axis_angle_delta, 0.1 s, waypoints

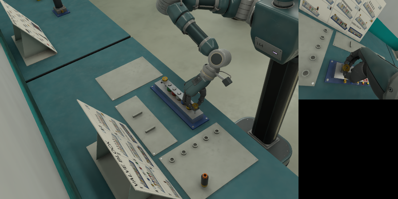R 453 -21 894, -1 1 -100, 96 -29 -1, 18, tips 13 29 124, 23 62 125, 6 61 125, -9 40 59, -21 39 53. Base. Camera 957 577 1733, -31 -63 -71, -84 54 -11

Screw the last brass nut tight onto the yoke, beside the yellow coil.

rotation: -0.02 0.00 -1.00 29.0; gripper: 0.4; thumb: 0.4 1.7 -0.5; index: -0.1 -0.7 -0.2; middle: 0.0 -0.7 -0.3; ring: 0.0 0.1 -0.2; little: 0.0 0.1 -0.2
base: -0.1 -0.1 0.0
